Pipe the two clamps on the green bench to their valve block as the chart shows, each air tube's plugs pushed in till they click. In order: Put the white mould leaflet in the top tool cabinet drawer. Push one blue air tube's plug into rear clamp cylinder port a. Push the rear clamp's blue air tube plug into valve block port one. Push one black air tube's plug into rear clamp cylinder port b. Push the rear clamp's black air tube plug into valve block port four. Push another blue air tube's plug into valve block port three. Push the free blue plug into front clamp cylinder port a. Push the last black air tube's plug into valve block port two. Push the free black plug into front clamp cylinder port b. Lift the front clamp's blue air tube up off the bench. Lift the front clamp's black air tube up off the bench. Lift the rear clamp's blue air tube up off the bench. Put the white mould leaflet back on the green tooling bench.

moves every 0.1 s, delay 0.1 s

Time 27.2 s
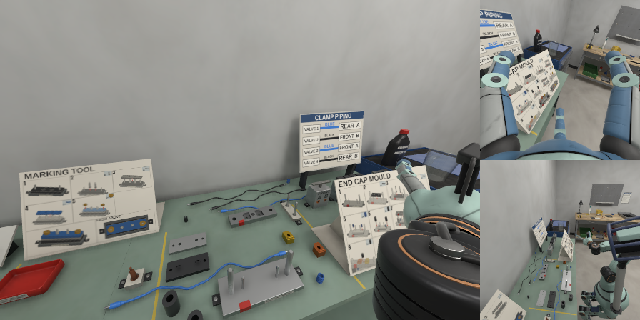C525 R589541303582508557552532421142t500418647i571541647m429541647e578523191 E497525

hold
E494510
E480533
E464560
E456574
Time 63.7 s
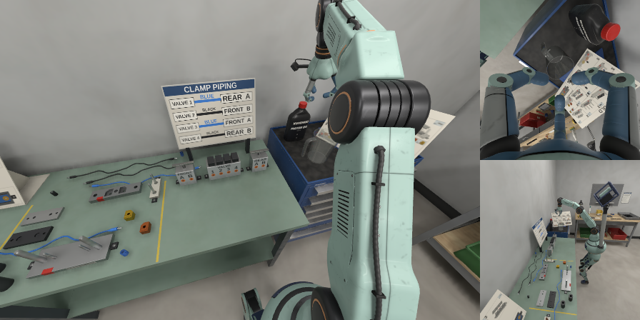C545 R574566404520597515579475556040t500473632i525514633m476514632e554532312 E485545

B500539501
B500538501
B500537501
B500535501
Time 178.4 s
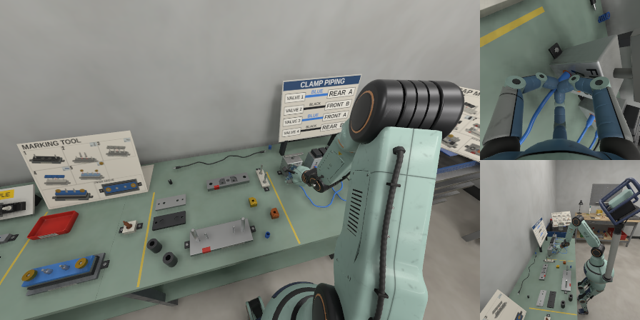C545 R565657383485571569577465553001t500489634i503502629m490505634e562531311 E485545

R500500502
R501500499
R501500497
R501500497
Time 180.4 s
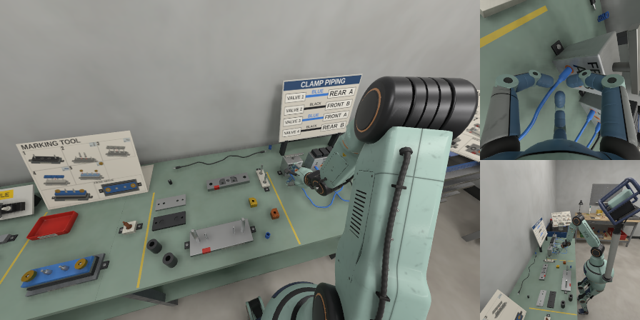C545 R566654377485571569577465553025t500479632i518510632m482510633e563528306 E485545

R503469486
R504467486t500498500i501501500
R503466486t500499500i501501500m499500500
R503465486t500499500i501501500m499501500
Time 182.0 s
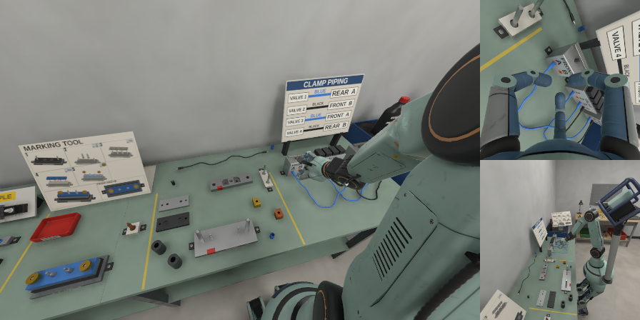C545 R569627366485571569577465553030t500477632i520511633m480512633e556511278 E485545

B508527494
B506522496
B504514497
hold
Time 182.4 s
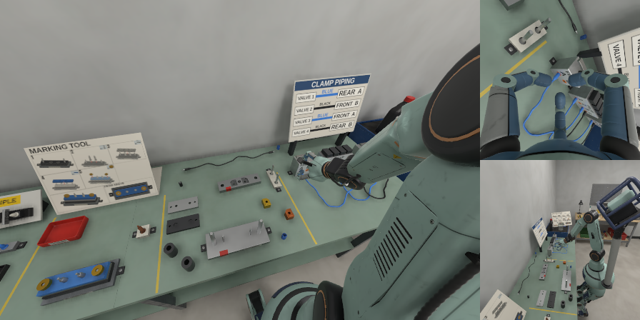C545 R569627366485571569577465553030t500477632i520511633m480512633e557511278 E485545

hold
hold
hold
hold
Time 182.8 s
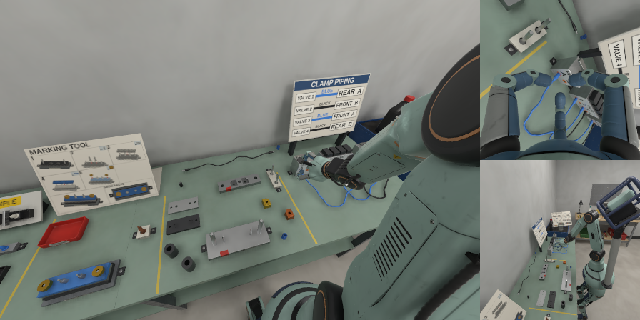C545 R569627366485571569577465553030t500477632i520511633m480512633e555511278 E485545

hold
hold
R479499506496494499500t500499500i501501500m499500500
R457498512493489497500t500498500i502501500m498501500
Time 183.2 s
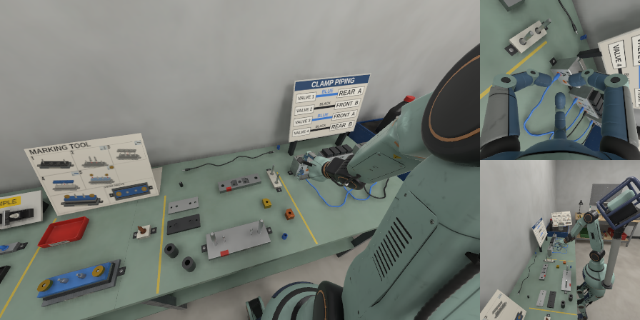C545 R568627366484571568577465554030t500477632i520511633m480512633e556511278 E485545

R448498515493487497500
R448498514494487498500
R449499514495486498500t500499500
R449499514496486498500
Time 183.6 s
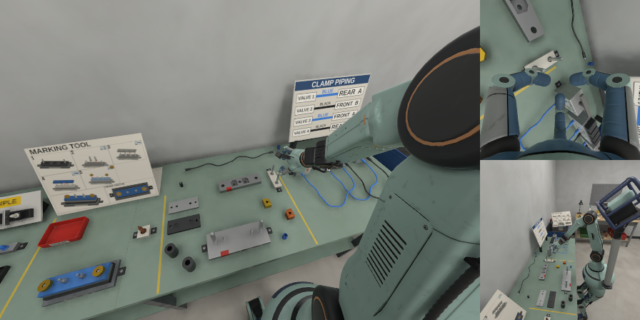C545 R546626372476578557563468571034t500476632i522512633m478513633e551512279 E485545

R449499514497486498500
R448499514498486499500
R448500513498486499500
R448500513498486499500
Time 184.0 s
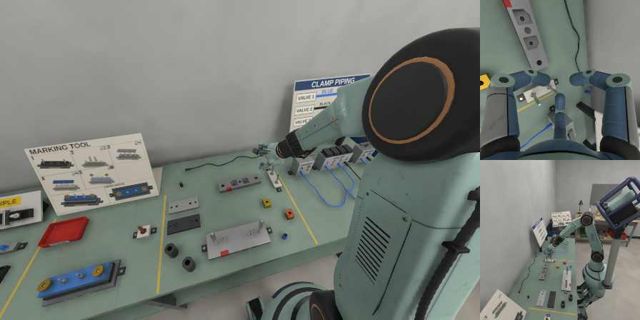C545 R524626378467582548546470583034t500475632i522512633m478513633e547514285 E485545

R449499514499486499500
R448499514499485499500
R448500514499485499500
R448500513499486500500
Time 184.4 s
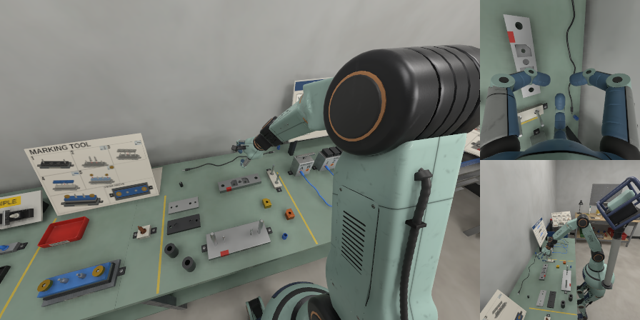C545 R498627384460584536524471593034t500475632i522512633m478513633e539520295 E485545

R448499513498486500500
R450500514499486499500
R450502514499486499500
R450504513499486500500
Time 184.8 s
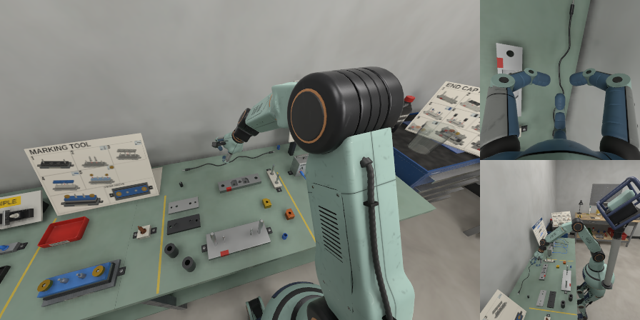C545 R479627389455585527506473596034t500475632i522512633m478513633e533525301 E485545

R453508512500487500500
R454513512500486500500
R456518512500486501500
R459524511500486502500
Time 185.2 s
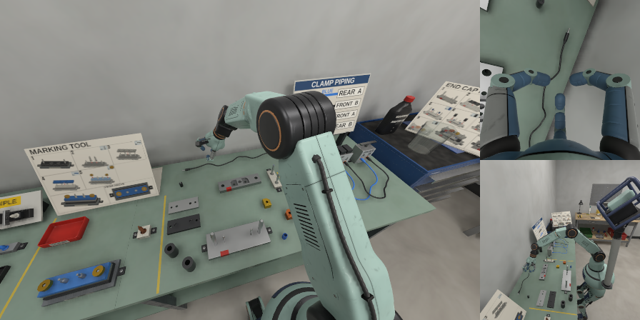C545 R456632394451586514483475595034t500475632i522512633m478513633e520541314 E485545

R463531510500486503500
R465536509501486503500
R467539509501486504500
R470536508501488504500
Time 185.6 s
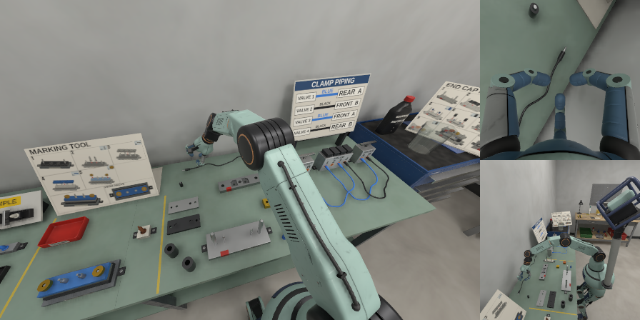C545 R440647398446584503464474590034t500475632i522512633m478513633e512562324 E485545

R481524505501492503500
R493510502
hold
hold
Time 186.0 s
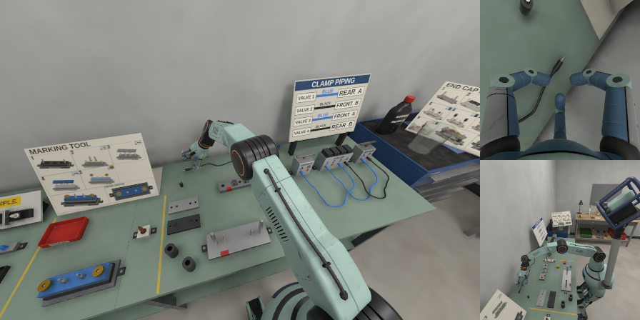C545 R435653399444583500459472587034t500475632i522512633m478513633e509571327 E485545

R500500500
hold
R499501500t500501500i499500500m501499500
R494509500t500503499i496498498m504498498
R489517499500499499500t500504500i496498500m503498500
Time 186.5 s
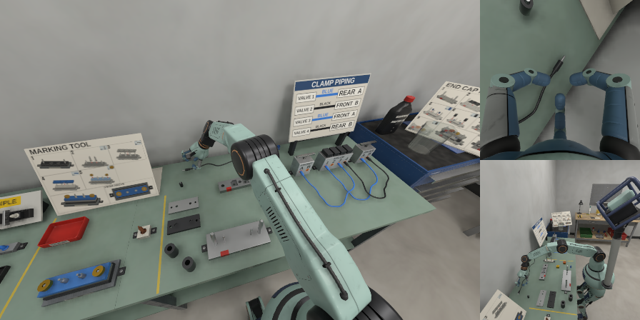C545 R435654399444583500459472587034t500475632i522512633m478513633e509571327 E485545

R487521499t500502499i497498498m503498498
R489519500500499500500t500501501i499499501m501499501
R494516500t500501499i497498498m504498498
R498513500t500501501i500500501m500500501
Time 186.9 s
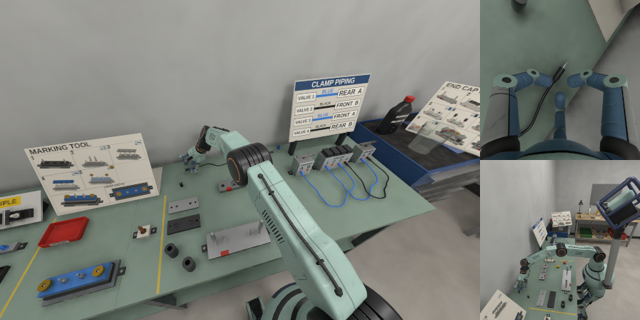C545 R430662399445583499457473586026t500478632i518510632m482510632e506582328 E485545

R499508500t500502499i497498499m503498499
R500505500t500500501i501501501m499501501
R500503500i501501501m499501501
hold
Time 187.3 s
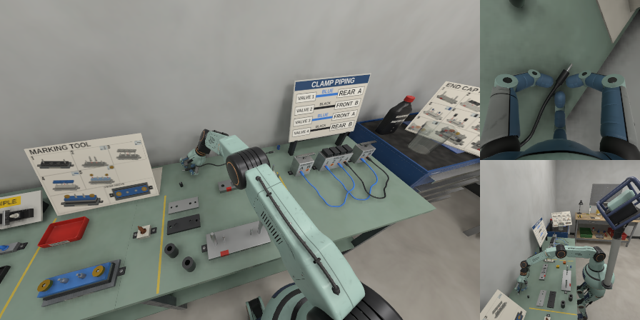C545 R430666399444583499457472586023t500480632i517509631m483510632e506583328 E485545

hold
Rt500505500i496498500m504497500
R500502500
Rt500505500m504497500
R500502500t500504500i496498500m504498500
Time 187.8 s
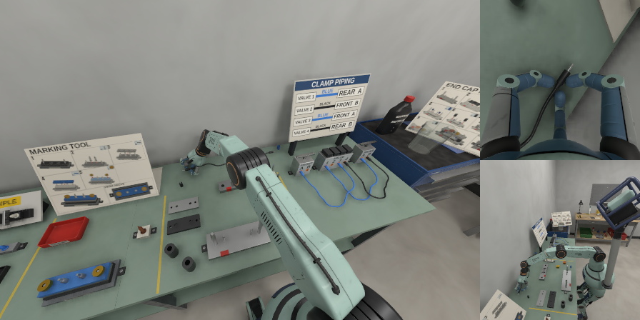C545 R430666399444583499457472586019t500483632i516509632m485509633e505583328 E485545

Rt500503500i496498500m504498500
Rt500503500i496498500m504498500
Rt500504500i496497500m504497500
Rt500504500i501500500m505497500
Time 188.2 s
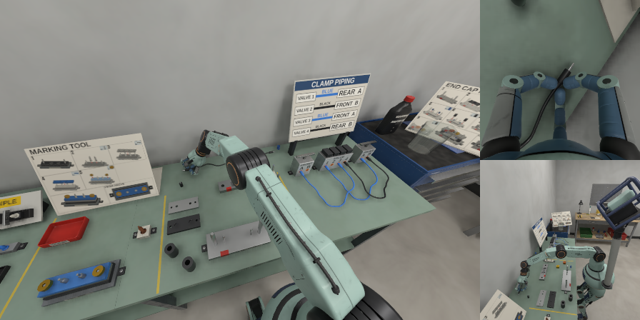C545 R430666399444583499457472586011t500487632i512507632m489506633e505583329 E485545

Rt500499500
R499501500m506497499
R499496500t500503498i495497498m504497496
R499489500t500505498i494497497m504497496
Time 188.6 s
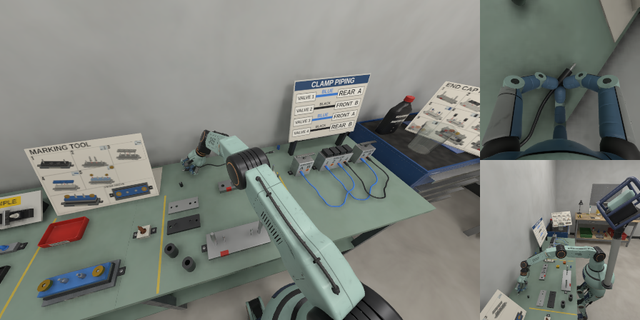C545 R430666399444583499457472586008t500487633i513507632m493504634e506583328 E485545

R500481500i494497497m504497495
R500478500t500505497i495497497m505496495
R500484500i497499499
hold
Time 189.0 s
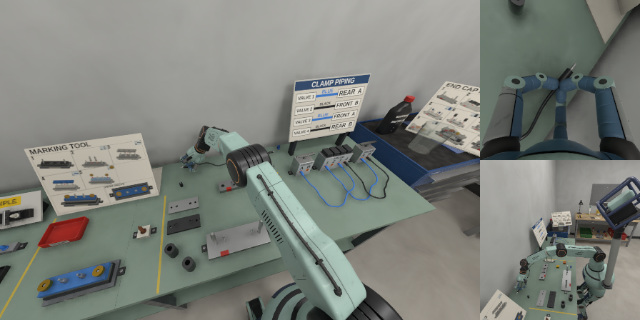C545 R430658399444583499457472586003t500489632i507504629m493506633e506578327 E485545

hold
Rt500505497i497499499m506494494
R502496501500501500500t500506497i496498498m508494494
R509478503500507501500
